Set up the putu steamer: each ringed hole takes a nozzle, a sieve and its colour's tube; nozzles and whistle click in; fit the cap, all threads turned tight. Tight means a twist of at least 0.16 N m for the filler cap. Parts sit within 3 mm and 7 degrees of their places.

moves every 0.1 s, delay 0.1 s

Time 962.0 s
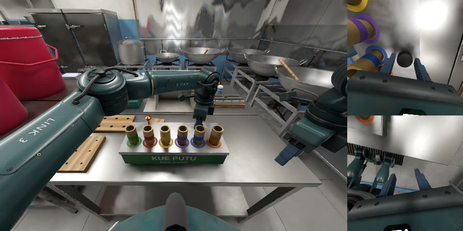C538 R576571297500600500591500542050e633536251 L529592347500600500517500599050e463529311 E501538

L500500500500447499500
L500500500500446499500
L500500500500446500500
L501500500500446500500
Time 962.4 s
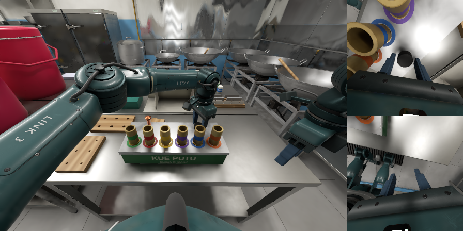C538 R576571297500600500591500542050e633536251 L529592347500600500449500586050e464527310 E501538

L500500500501447500500
L500500500500446500500
L500500500500446500500
L500499500500447500500
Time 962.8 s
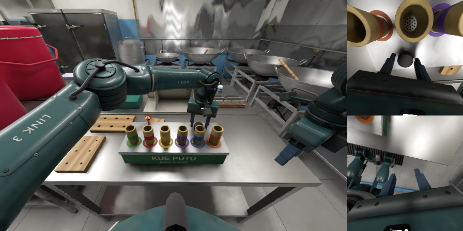C538 R576571297500600500591500542050e633536251 L529592347500600500401500511050e465524310 E501538

L500500500500447500500
L500500500500446500500
L500500500501446500500e503491497
L500500500501452500500
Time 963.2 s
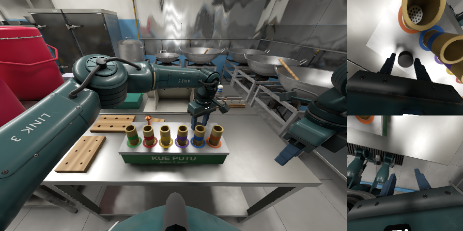C538 R576571297500600500591500542050e633535251 L529592347500600500423500436050e466522309 E501538

L500500499500462500500
L500500500500475500500
L500499501500489499500
L500500500
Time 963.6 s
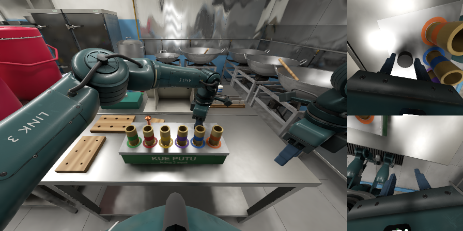C538 R576571296500600500591500542050e633536251 L529592347500600500463500407050e466520308 E501538

L500500500500500500500
hold
L500500500500500500460
L500500500500500500460
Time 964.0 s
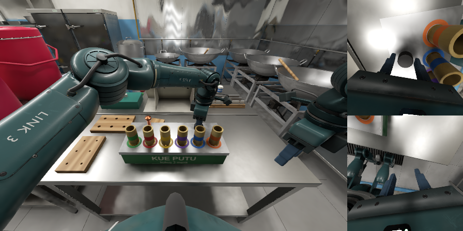C538 R576571297500600500591500542050e633536251 L529592347500600500464500407050e466520308 E501538

L500500500500500500460
L500500501500500500460
hold
hold
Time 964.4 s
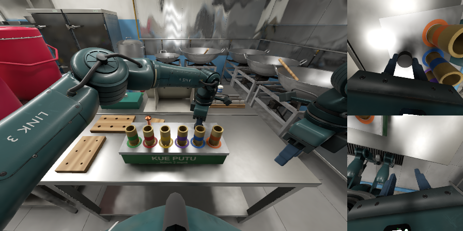C538 R576571297500600500591500542050e633536251 L529592347500600500464500407039e466521308 E501538

L500500501500505500500
L500500501500514500500
L500500501500526500500
L500500501500540500500
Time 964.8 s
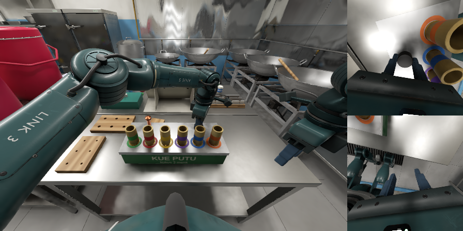C538 R576571297500600500591500542050e633536251 L529592347500600500451500413039e466521308 E501538

L500500501500549500500
L500500501500551500500
L500500501500552500500
L500500501500552501500
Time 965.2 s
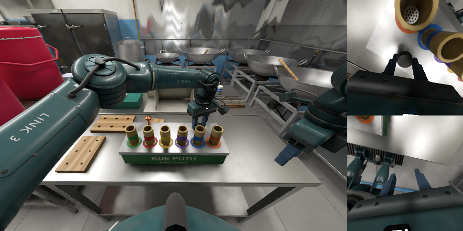C538 R576571297500600500591500542050e633536251 L529592347500600500403500476039e464524310 E501538

L500500501500552501500
L500500501500552501500
L501500502500552501500
L501500502500552501500
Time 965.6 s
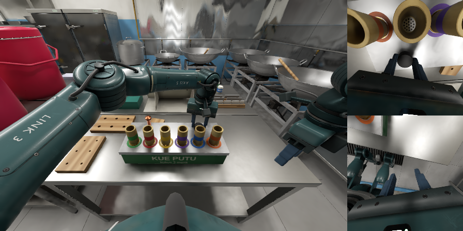C538 R576571297500600500591500542050e633536251 L529592347500600499414500550039e464526310 E501538

L501500501500552500500
L501500501501552500500
L501500501501552500500e500500500
L501500501500552500500
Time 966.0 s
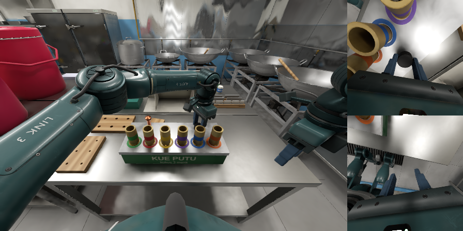C538 R576571297500600500591500542050e633536251 L528592347500600499473500596039e463528311 E501538

R500500500 L501500501500552500500
L501500501500552500500
L501500501500552500500
L501500501500552500500
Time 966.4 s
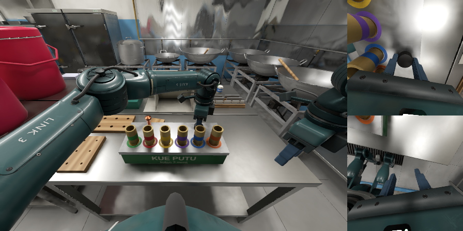C538 R576571297500600500591500542050e633536251 L528592347500600500548500588039e463530311 E501538

L501500501500552500500
L501500500500552500500
L501500500500552500500
L501500500500552500500
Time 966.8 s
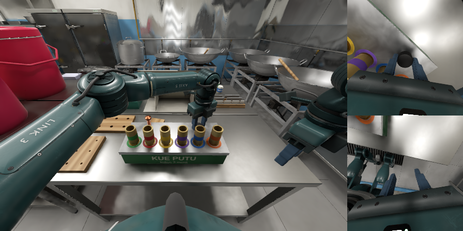C538 R576571296500600500591500542050e633536251 L529592347500600500596500529039e463531311 E501538

L501500500500552501500
L501500500500551501500
L500500500500547501500
L500500500500538501500
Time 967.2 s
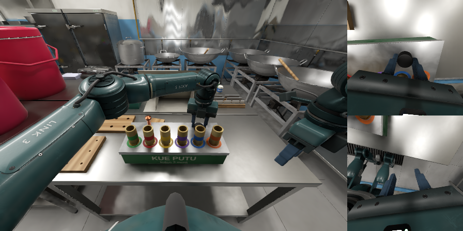C538 R576571296500600500591500542050e633536251 L529592347500600500590500457039e462533312 E501538

L500500500500529501500
L500500500500522501500
L500500500500515500500
L500500500500508500500
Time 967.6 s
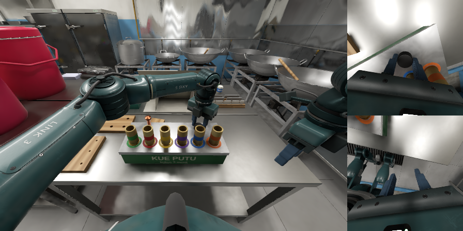C538 R576571296500600500591500542050e633536251 L529592347500600500572500431039e463533312 E501538

hold
hold
L499500500500502500511
hold
hold
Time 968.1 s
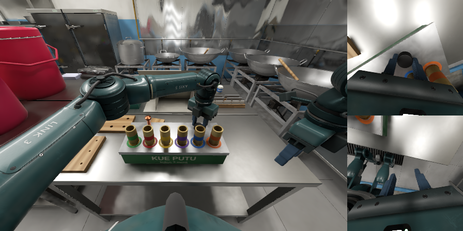C538 R576571296500600500591500542050e633536251 L529592347500600500571500429044e462533312 E501538

hold
L500499500
L500490500
L500478499
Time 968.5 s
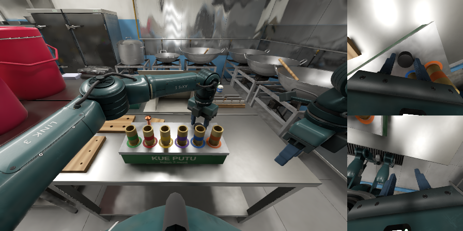C538 R576571296500600500591500542050e633536251 L529592347500600500570500429050e462533312 E501538

L497466497
L491459494
L480458488
L470463483e465475500
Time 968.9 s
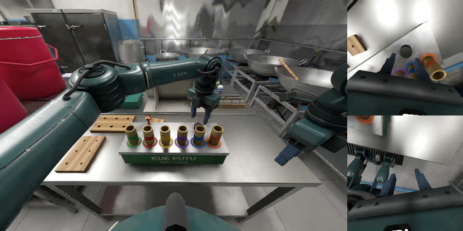C538 R576571296500600500591500542050e633536251 L527579346500600500570500429050e460526311 E501538

L462471478e455478499
L457481475e450484497
L455489474e449491495
L454493473
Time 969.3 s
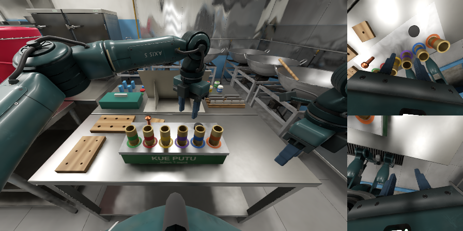C538 R576571297500600500591500542050e633536251 L511566337500600501570500429050e441517311 E501538

L453497472
L453500472
L453502472
L452503472499500501500
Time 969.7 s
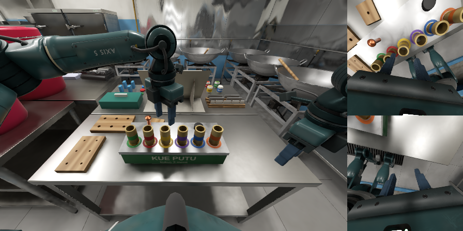C538 R576571296500600500591500542050e633536251 L489564323501600501570500429050e413517304 E501538

L452504473e454504476
L453505473e454504471
L453507472
L453507472
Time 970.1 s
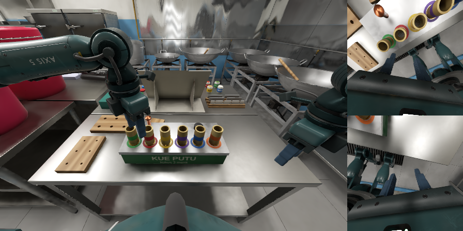C538 R576571297500600500591500542050e633536251 L470565313500600500570500429050e398518296 E501538

L455508474
L460509477
L470511482
L482511489
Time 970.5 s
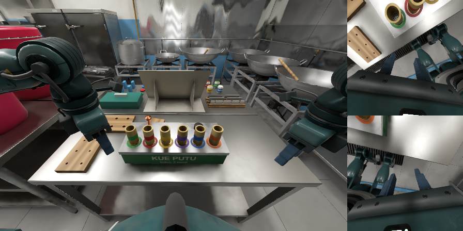C538 R576571296500600500591500542050e633536251 L451568302500600500570500429050e380525280 E501538

L491507495
hold
hold
hold
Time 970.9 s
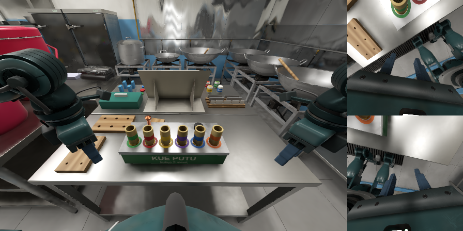C538 R576571296500600500591500542050e633536251 L446571299500600500570500428050e376528275 E501538

hold
hold
hold
hold
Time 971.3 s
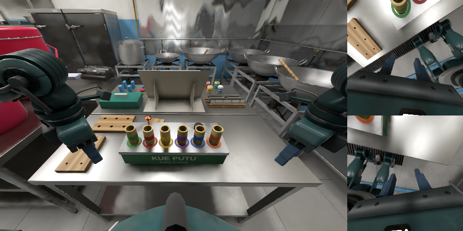C538 R576571296500600500591500542050e633536251 L446571299500600500570500428050e376528275 E501538

hold
hold
hold
hold
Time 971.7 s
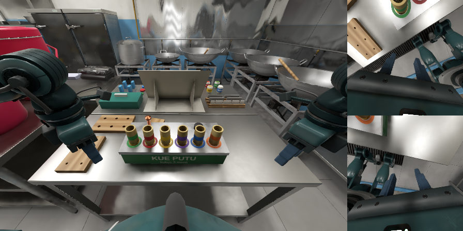C538 R576571296500600500591500542050e633536251 L446571299500600500570500429050e376528275 E501538

done
